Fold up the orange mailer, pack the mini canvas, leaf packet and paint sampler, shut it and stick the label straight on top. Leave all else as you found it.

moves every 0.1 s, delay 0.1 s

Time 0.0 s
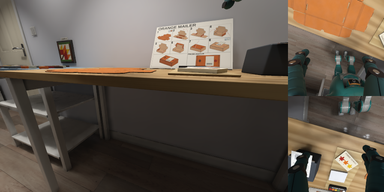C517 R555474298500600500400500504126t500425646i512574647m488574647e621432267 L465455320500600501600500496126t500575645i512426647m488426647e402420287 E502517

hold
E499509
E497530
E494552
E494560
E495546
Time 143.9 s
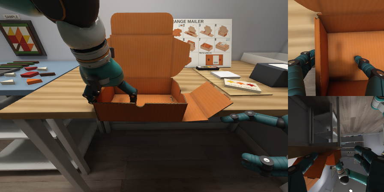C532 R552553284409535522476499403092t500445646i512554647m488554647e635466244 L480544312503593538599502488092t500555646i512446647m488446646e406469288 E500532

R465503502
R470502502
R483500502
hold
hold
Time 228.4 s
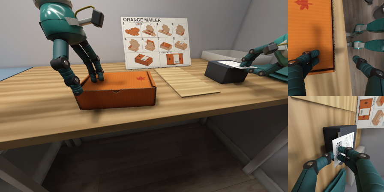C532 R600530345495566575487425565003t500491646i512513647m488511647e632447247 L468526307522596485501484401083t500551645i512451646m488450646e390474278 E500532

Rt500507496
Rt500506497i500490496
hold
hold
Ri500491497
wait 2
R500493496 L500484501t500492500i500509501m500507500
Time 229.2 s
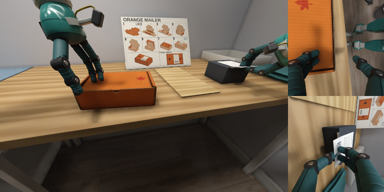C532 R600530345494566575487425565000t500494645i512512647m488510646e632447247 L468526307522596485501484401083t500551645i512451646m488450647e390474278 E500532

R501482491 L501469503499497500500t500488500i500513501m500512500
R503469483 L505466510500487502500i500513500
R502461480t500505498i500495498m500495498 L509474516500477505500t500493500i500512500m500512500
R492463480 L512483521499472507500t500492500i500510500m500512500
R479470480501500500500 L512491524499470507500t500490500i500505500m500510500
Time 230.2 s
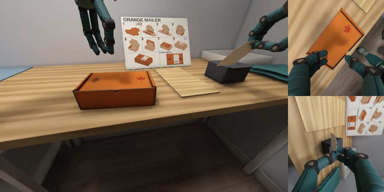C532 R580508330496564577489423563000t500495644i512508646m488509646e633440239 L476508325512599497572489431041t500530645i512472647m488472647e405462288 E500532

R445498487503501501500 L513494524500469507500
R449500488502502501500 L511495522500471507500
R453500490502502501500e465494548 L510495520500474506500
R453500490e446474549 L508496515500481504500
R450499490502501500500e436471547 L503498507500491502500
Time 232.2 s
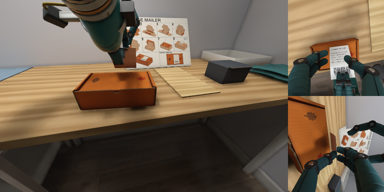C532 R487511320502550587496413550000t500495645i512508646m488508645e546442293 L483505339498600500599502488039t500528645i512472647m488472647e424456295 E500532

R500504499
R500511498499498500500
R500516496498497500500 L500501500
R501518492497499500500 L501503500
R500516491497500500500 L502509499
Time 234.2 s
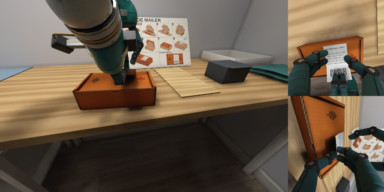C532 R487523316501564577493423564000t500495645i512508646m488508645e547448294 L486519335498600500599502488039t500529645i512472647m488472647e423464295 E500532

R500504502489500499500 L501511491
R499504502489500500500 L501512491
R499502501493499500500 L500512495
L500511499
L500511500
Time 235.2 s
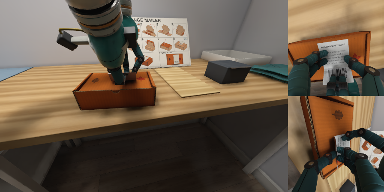C532 R486526317501576565492436576000t500494645i512508646m488508645e551448295 L486528331499600500599501488039t500528645i512472647m488472647e421469294 E500532

Rt500505498i500497499m500496499
R500497501t500502499i500499499m500499499
R500496502t500499500i500501500m500501500
R500496499t500498499i500503500m500503500
R501498494t500498499i500504500m500504500 Lt500502501
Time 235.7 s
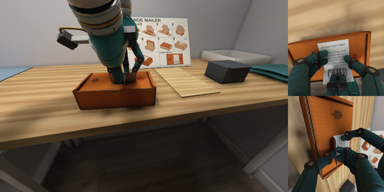C532 R486526317501576565492436576000t500492646i512508646m488508645e552447295 L486528331499600500599501488039t500528645i512472646m488472647e421469294 E500532

R501499491t500498499i500505500m500505500
R501498488t500495498i500505501m500506501
R501498483t500495498i500504501m500504502 Lt500502501
R500498480499500500500 Li500499501
R500498485t500499497i500502500 Li500498501
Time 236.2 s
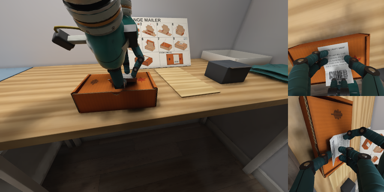C532 R487525313501576565492435576015t500482647i512514646m488514646e551447295 L486528330499600500599501488039t500529646i512473646m488472647e421469294 E500532

Rt500501498 L499507501500500501500
Rt500501498m500501500 L499507501i500498501
Rt500502499 Lt500502501
R499499498498500499500t500503499
R499499499491500498500 Li500498501m500499500
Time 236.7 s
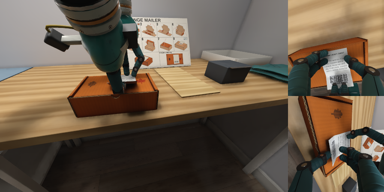C532 R487525310502576565492436576018t500481645i512516646m488516647e550447295 L487528331499600500599501488039t500529645i512473646m488473647e421469294 E500532

R498500501484500498500 L498508501
R498501502480500498500t500502499
R498502502479499498500
R499502502480499498500t500501500
R499503502482500498500 Li500497501
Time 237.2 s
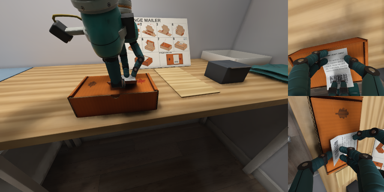C532 R487526310505591541490459591015t500484644i512516646m488516647e554447295 L487528331499600500599501488039t500529646i512473646m488472647e421469294 E500532

R499503500486500499500t500500501
R499502497491500499500
R500501495t500499501
R501501496499500500500
R501501498 Lt500502500i500496502
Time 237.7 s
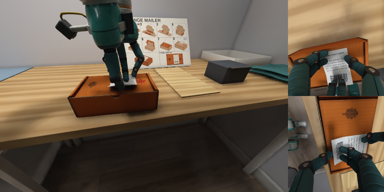C532 R487527308508598520489481597015t500484645i512516646m488516647e555450296 L487528331499600500599501488040t500529646i512473646m488472647e421469294 E500532

R501500500
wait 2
Li500495502
Lt500501501
Li500494502
R500501502
hold
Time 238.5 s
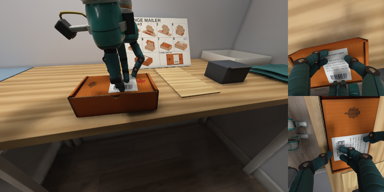C532 R487527307507598520489481597016t500483646i512516646m488516647e556450296 L487528331498600500599502488040t500529646i512473646m488472647e421469294 E500532

Li500494502
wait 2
R520486499 L498504500500498500500
R541472498 L497500500500497500500t500501500i500493502
R553469503 L498496499499496501500
R557474507e556480486 L499493498499496500500t500499500
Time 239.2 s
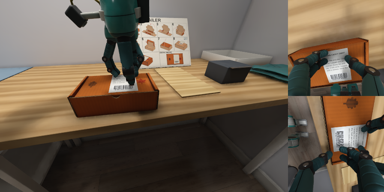C532 R496521307507598521489480597016t500483646i512516646m488516647e565446294 L486527331499600501599501490041t500530646i512472647m488472647e421468294 E500532

R558477511e556482481 L500492495t500499500i500502499
R559479513500500499500 L501493489500499500500i500505499
R560479513 L504495477i500505499
R556482512 L505500466i500503499
R534488508 L505504465
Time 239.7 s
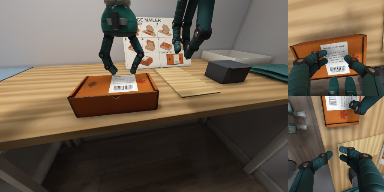C532 R528508312507598520489481597016t500483646i512516646m488516647e596438283 L487524325498600500600502494041t500529646i512471647m488472647e419467293 E500532

L504508471
L502512484
R499501501 L501514495
L501510499
hold
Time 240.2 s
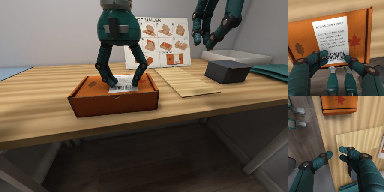C532 R537505314507598520489481598016t500483646i512516646m488516647e604437278 L488528312499600500600501494040t500529646i512472647m488472647e417470292 E500532

hold
hold
Rt500496500i500504500m500504500 L499486499t500505500i500497500m500496500
Rt500487500i500512500m500512500 L497468500t500515500i500486500m500488500
Rt500480500i500520500m500520500 L485459501t500521500i500479500m500480500
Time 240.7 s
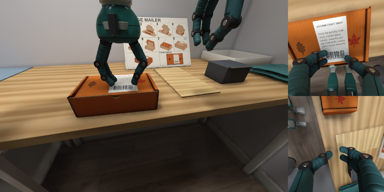C532 R537505314508598520489481598020t500481646i512518646m488518647e603437278 L488524312499600500600501494044t500531646i512470647m488470647e416469292 E500532

Rt500475500i500525500m500525500 L471465500t500525500i500475500m500475500
Rt500473500i500528500m500527500 L458474500t500521500i500479500m500478500
Rt500475500i500527500m500527500 L450481500
Rt500482499m500518499 L447485499
Rm500510499 L447485499
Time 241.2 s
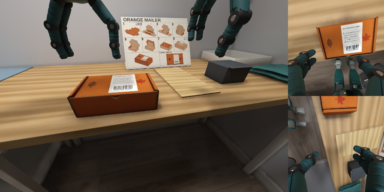C532 R537505314507598520489481598093t500444646i512555647m488555648e603437278 L468508312499600500600501494103t500561646i512441647m488441647e401459286 E500532

L447485499
L451486499
L470492500
L490497500
hold
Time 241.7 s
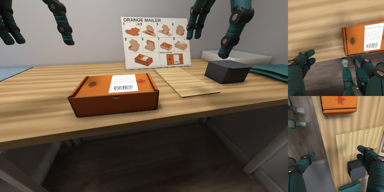C532 R537505314507598520489481598105t500438645i512560647m488560647e603437279 L445502312499600500600501494105t500562646i512440647m488440647e384455272 E500532

hold
hold
hold
R500500499
R500500499
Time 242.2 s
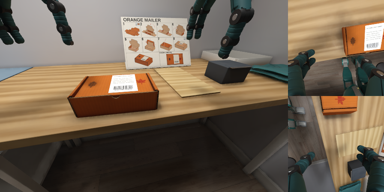C532 R537505314508598520489481598105t500438645i512560647m488561647e603437278 L445502312499600500600501494105t500562646i512440647m488440647e384454272 E500532

hold
hold
hold
hold
hold
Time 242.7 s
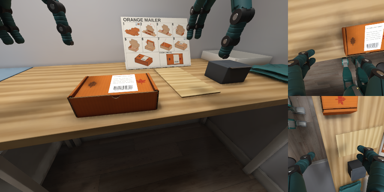C532 R537505314507598520489481598105t500438645i512560647m488561647e603437278 L445502312499600500600501494105t500562646i512440647m488440647e384454272 E500532

hold
hold
hold
hold
hold
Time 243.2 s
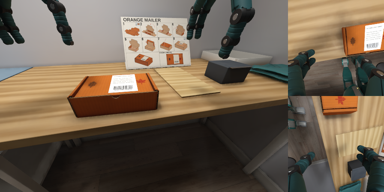C532 R537505314507598520489481598105t500438645i512560647m488561647e603437278 L445502312499600500600501494105t500562646i512440647m488440647e384454272 E500532

done
